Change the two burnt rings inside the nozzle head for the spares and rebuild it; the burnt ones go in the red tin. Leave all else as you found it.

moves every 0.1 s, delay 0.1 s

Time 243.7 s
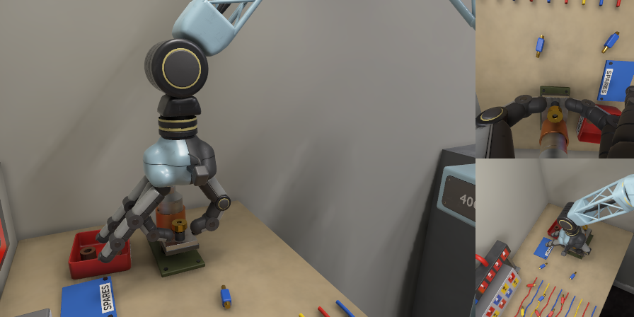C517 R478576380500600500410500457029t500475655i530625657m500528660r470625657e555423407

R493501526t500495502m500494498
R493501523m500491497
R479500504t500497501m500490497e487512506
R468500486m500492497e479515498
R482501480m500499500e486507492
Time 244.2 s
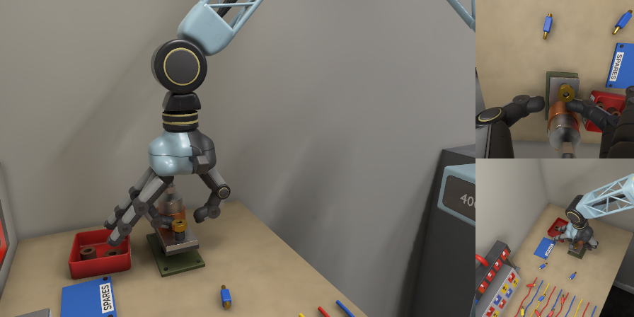C517 R474575389500600500410500457033t500471657i530625657m500527660r470625657e554425412

R502500479m500502501e497498489
R509499475e499495488
R509500474t500504499e501494487
R522500490e512488493
R530500511t500509497e519487501
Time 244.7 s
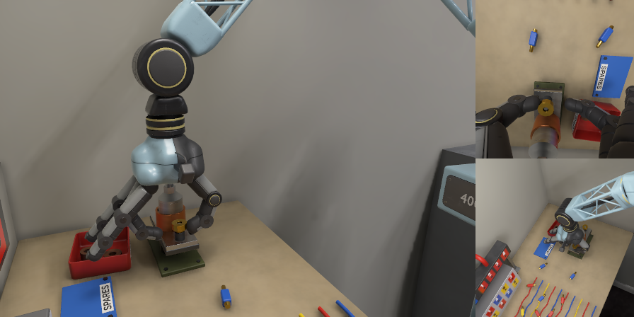C517 R472576379500600500410500457040t500464660i530625657m500527660r470625657e551426408

R518500523t500504499e513494509
R498500523t500501500e503503512
R493501527m500495498e501505513
R493501524t500499500m500491497e499506512
R479500505t500499500m500489497e487511505
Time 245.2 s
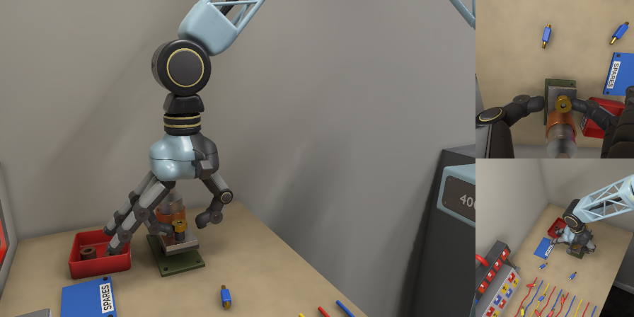C517 R477576387500600500410500456041t500471658i530625657m500535662r470625657e556424411

R468500486e479514496
R481501478m500499500e486507491
R502500479m500502500
R509499475m500502501
R507500473m500502501
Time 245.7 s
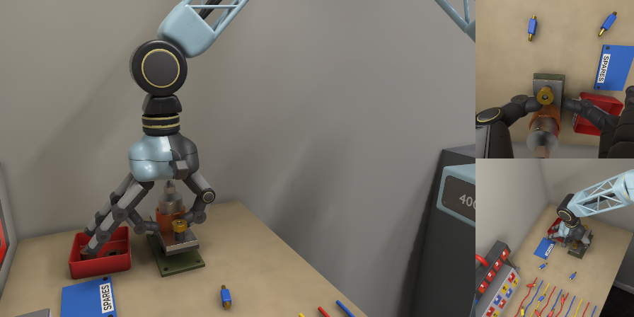C517 R470576384501600500410501457035t500467659i530625657m500526659r470625657e551427410

R515500488t500507498
R521499508t500509497
R516500522t500505499
R503500525t500501500
R498501525
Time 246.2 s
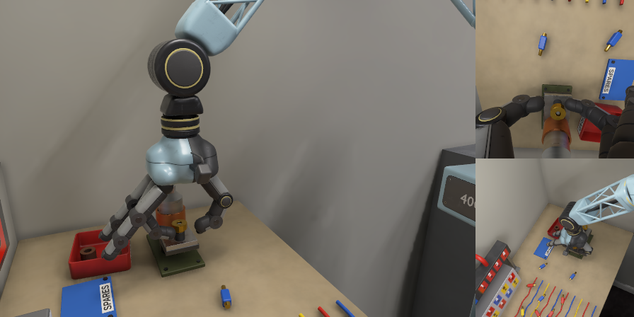C517 R477576382500600500410500457034t500471657i530625657m500529661r470625657e555423408

R497501522t500499500m500495498e502505513
R487500507t500499500m500494498e493508507
R478500491m500494498e486510499
R485500481m500499500
R497500478
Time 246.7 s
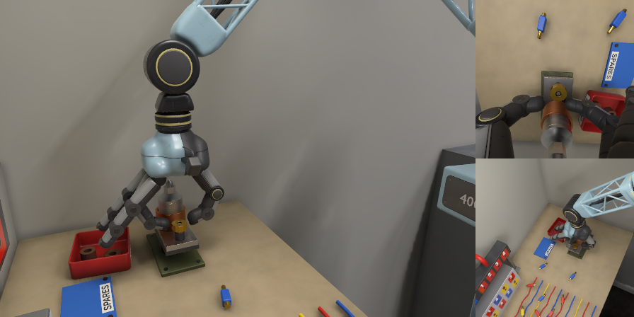C517 R471576388500600500410500457033t500471658i530625657m500527660r470625657e553427412

R503499476
R505500476m500501500
R514500490t500506498
R520499508t500507498
R514500520t500504499
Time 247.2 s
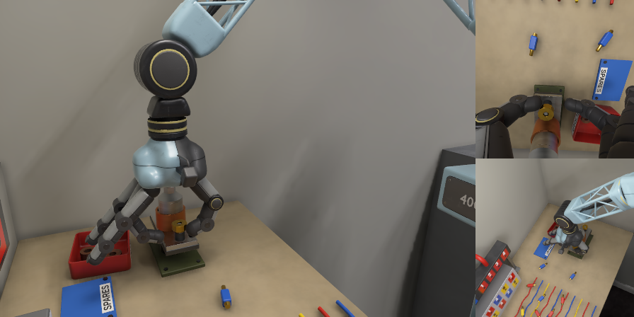C517 R474576378500600500410500457036t500468659i530625657m500527660r470625657e552425407

R503500523t500501500
R498501525e504503515
R497501522t500499500m500495499e501505513
R487500507m500493499e492508506
R478500491m500495499e486509498
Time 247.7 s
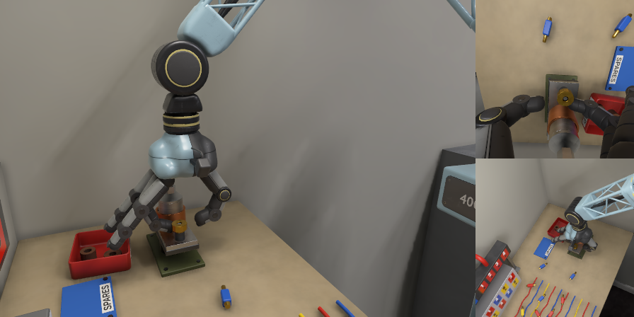C517 R476576389500600500410500457037t500471658i530625657m500531661r470625657e555425412

R485500481m500499500e488506492
R497500478
R502499476m500501500
R504499476
R514500490t500506498
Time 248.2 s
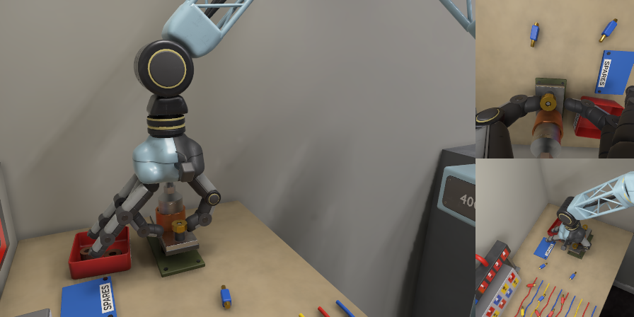C517 R472576382501600500410501457038t500465659i530625657m500527660r470625657e551427409

R521500507t500507498
R515500520
R502500524t500501500
R498500525
R497500522e501504513
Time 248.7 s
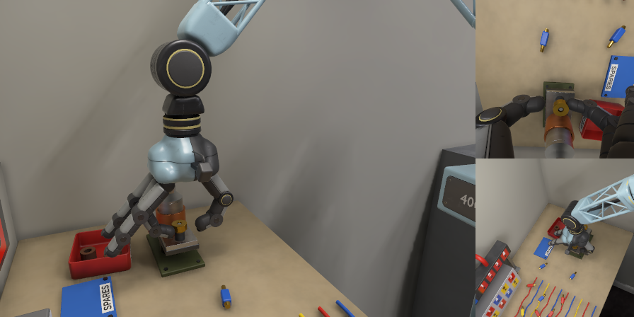C517 R477576384500600500410500456038t500471658i530625657m500532661r470625657e555424409

R486500507t500499500m500493498e492508507
R478500491500498500500m500494498e486511500
R485501480501491500500m500498499e489507496
R500499481501484500500m500501500
R509498491500481500500
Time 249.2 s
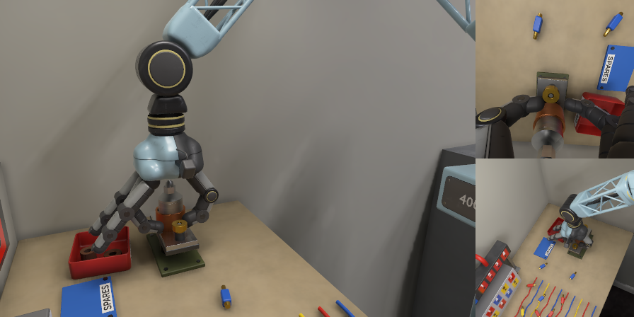C517 R470576385501600500412501452033t500470658i530625657m500526659r470625657e551427412

R509499500500483500500
R506499503
R503500502500497500500t500501500
R501500500
R500500500
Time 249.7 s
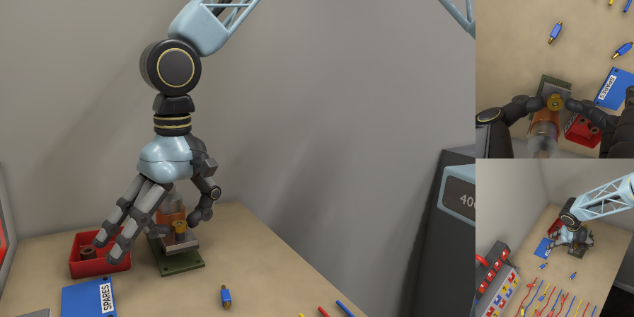C517 R474576384500600501425501434035t500470658i530625657m500528660r470625657e553427413

Rt500503500m500498500
R501500499499501501500t500501500m500499500
R501500498t500505498i500496503m500492497r500498502
Rt500501500i500501500m500499500r500500499
R500500499t500504500i500501499m500496501
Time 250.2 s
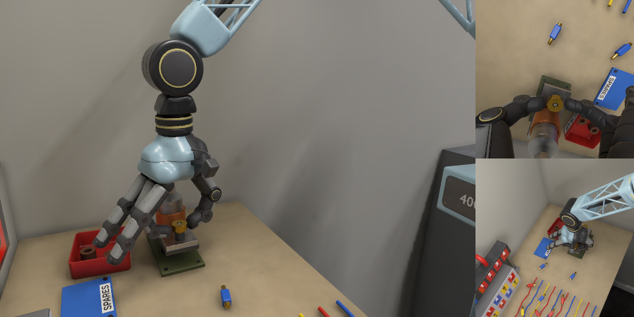C517 R474576383500600500425500434031t500472658i530624657m500526659r470624657e554426413

Rm500502502r500501499
Rt500503501r500503497
Rt500504500
Rt500504500
Rt500505497i500497503m500488495r500502498
Rt500512492i500494505m500476487r500499501
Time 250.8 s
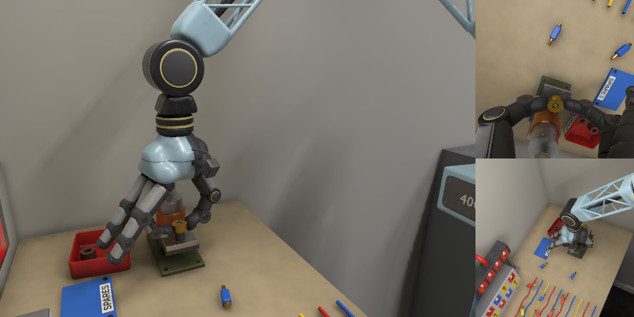C517 R474576383500600500425500434025t500477658i530625657m500525660r470620661e554426413

Rt500518488i500493506m500468480r500495504
Ri500492506m500471482r500493505
Rt500519489i500492506m500470482r500492506
Rt500519490i500492506r500492506
Ri500492505r500492505
